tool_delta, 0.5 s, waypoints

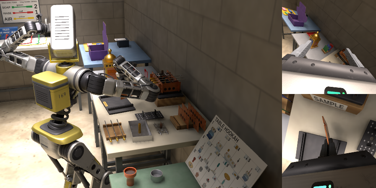R -74 745 1756, 26 92 29, 72 1 -69, 3. L -491 405 1865, 63 23 74, 77 -29 -56, 110. Base. Camera 1705, 0 41 91, 100 1 0

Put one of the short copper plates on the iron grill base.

R495381503486499535497 L500500500500500500500 B500500500
